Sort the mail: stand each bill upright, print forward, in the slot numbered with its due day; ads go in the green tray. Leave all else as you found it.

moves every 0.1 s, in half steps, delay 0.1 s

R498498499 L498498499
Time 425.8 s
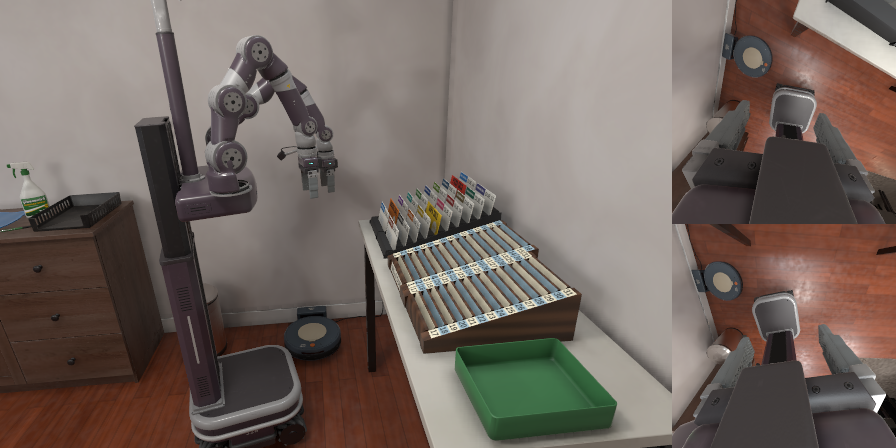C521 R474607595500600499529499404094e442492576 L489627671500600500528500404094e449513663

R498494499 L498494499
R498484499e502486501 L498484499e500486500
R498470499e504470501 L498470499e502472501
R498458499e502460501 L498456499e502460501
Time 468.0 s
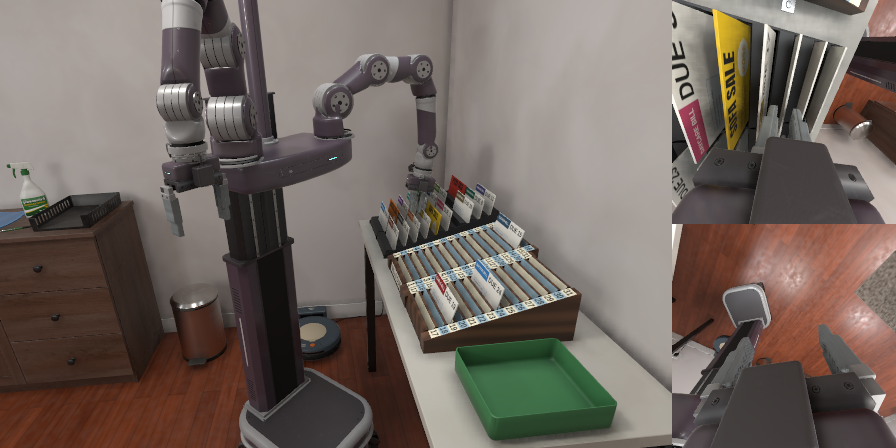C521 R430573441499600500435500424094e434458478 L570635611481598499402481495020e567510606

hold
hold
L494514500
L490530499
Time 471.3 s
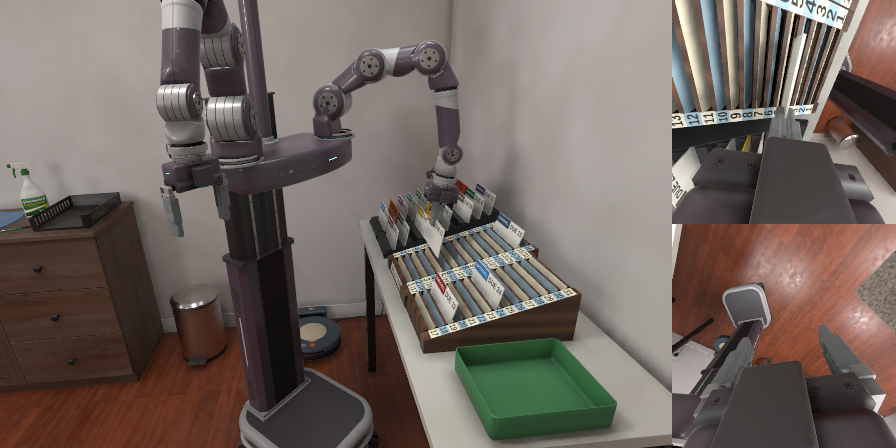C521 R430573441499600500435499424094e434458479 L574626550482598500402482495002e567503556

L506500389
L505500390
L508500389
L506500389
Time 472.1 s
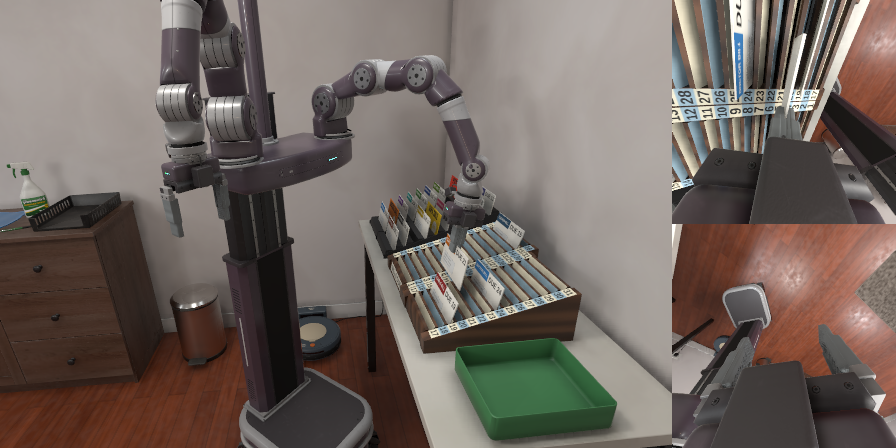C521 R430573441499600500435500424094e434458479 L577627502481598500402482495002e557513528

L501514435
L499516462
L498512485
L501506496
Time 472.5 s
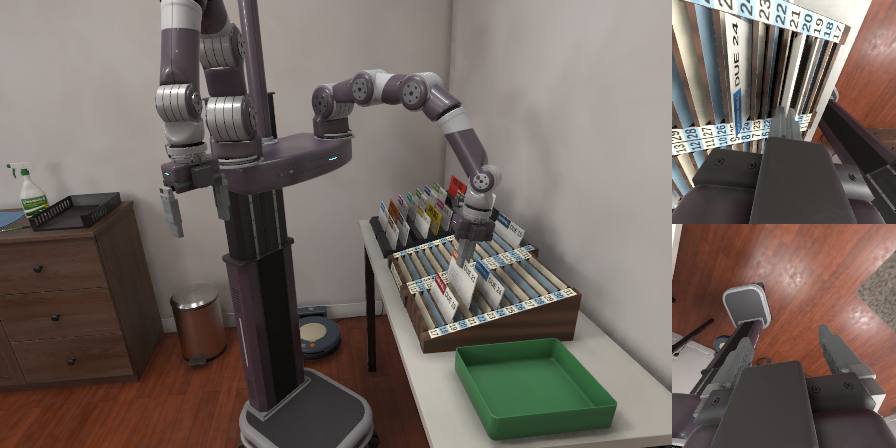C521 R430573440500600500435500424094e434458479 L577629488482598500402482496002e554522522

hold
hold
L499498504
hold
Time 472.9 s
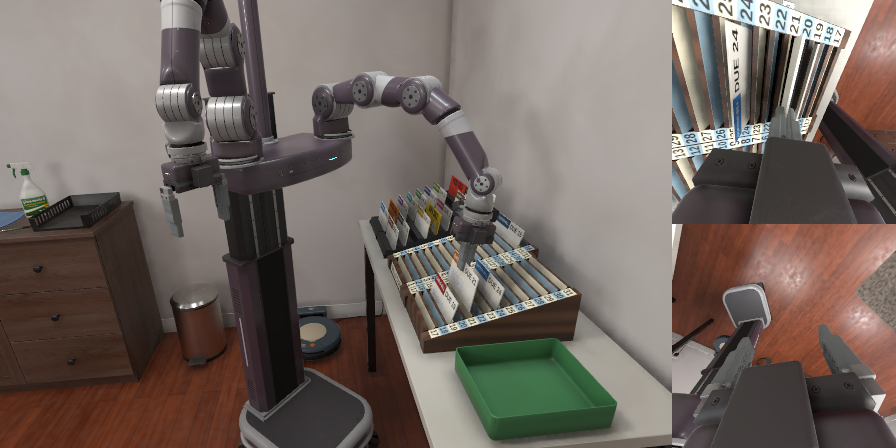C521 R430573441500600500435500424094e434458479 L577630487482598499402482495002e554524522

hold
L499498502
L499500502
L499508502
L497518503498500499500
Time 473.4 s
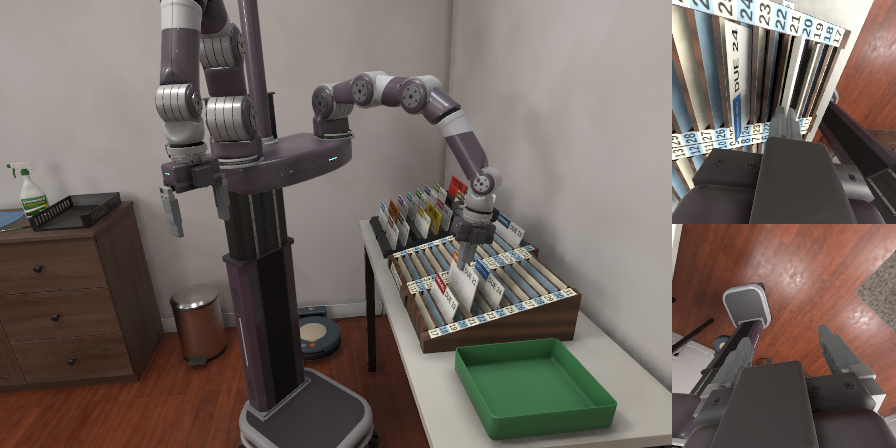C521 R430573441500600500435500424094e434458479 L577630487482598499402482495002e554524522

L495532503
L493540502
L491542501
L491536501
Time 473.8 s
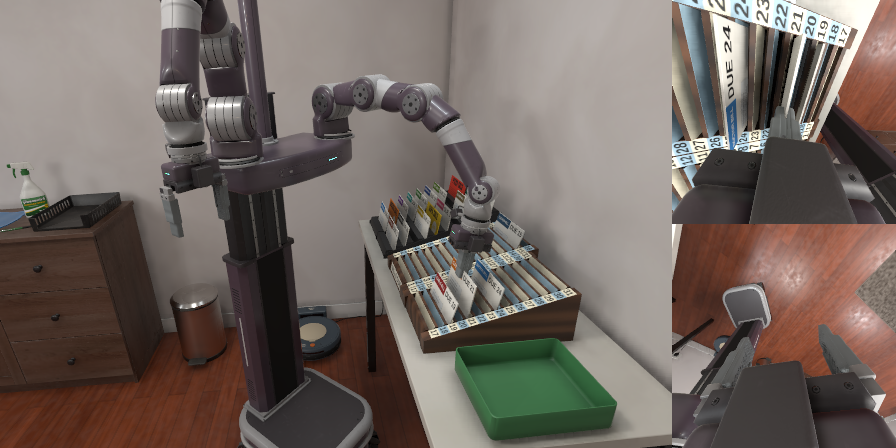C521 R430573441500600500435500424094e434458479 L576637487482598499402482496002e554529521

L493524502
L497512501500500500510
L499504504500500500509
hold
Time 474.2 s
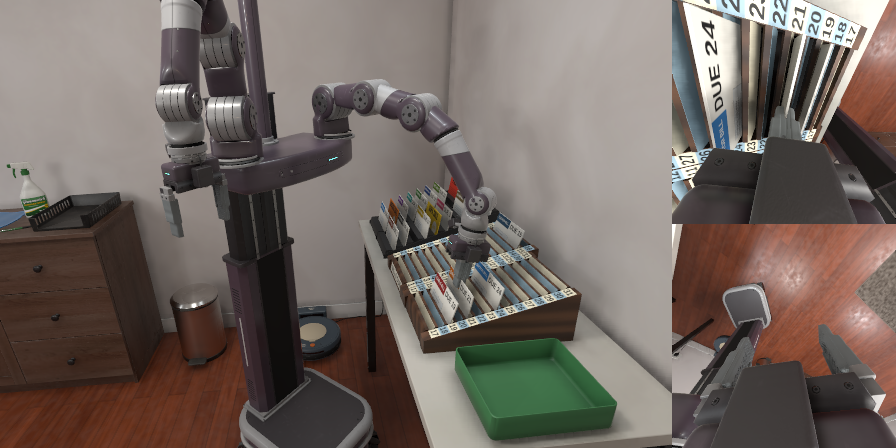C521 R430573441500600500435500424094e434458479 L575643487482598499402482495006e553535521

L499498502
L499496502
L501484503
L505470504
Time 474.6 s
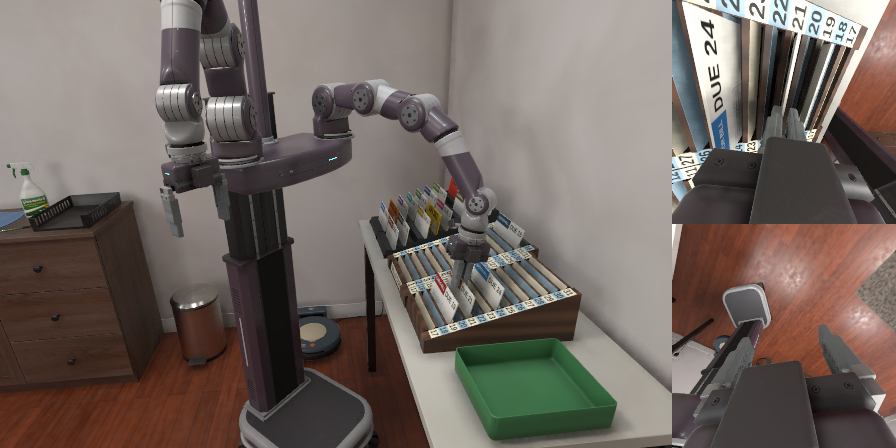C521 R430573441500600500435500424094e434458479 L575643487482598499402482496011e553534521

L507456513
L508448528500500500509
L506454561
L504468594
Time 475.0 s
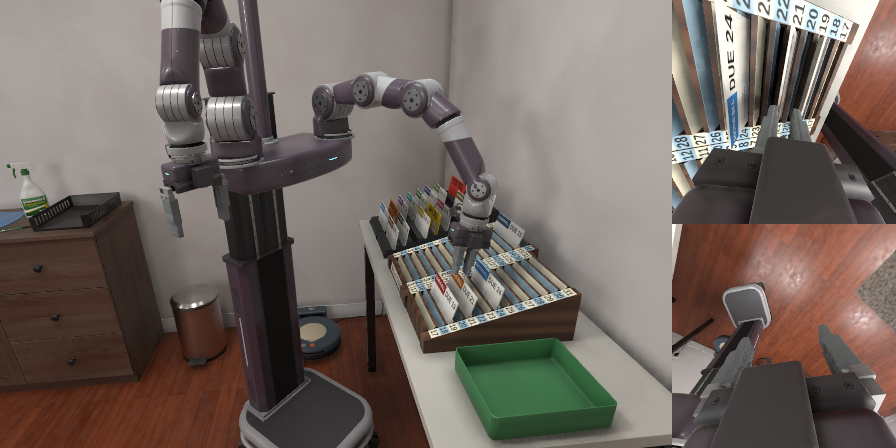C521 R430573440500600500435500424094e434458479 L577634490482598498402482496020e555526522

L503480610
L501488616
L499494617
L496496618
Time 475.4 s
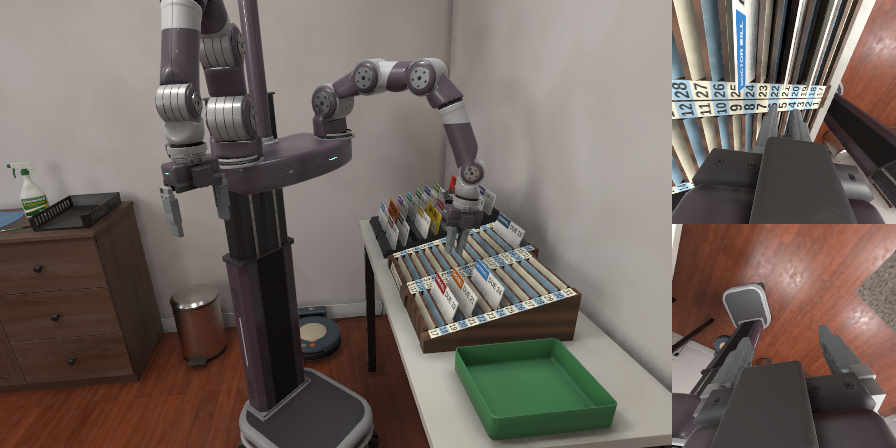C521 R430573441500600500435500424094e434458479 L577630513482598498402482495020e560513533

L497496616
L497498616
L497498616
L498498615
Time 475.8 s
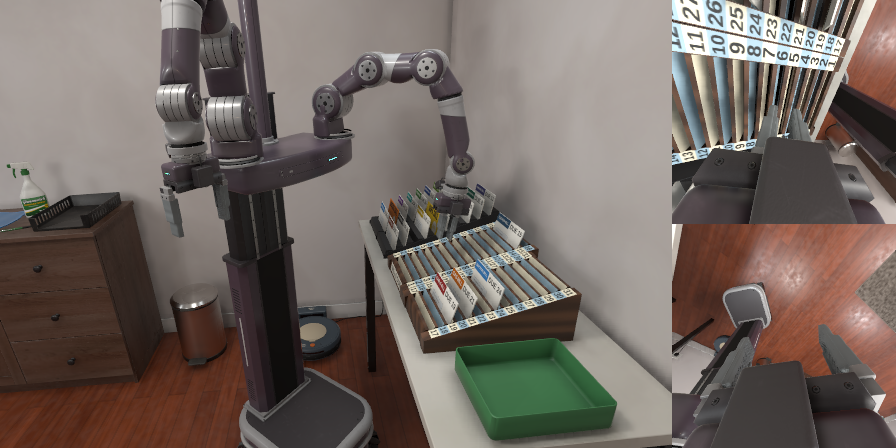C521 R430573441500600500435500424094e434458479 L577629537482598498402482495020e565508547

L499498615
Re499500502 L499498617e523492581
L497498616
L498498615
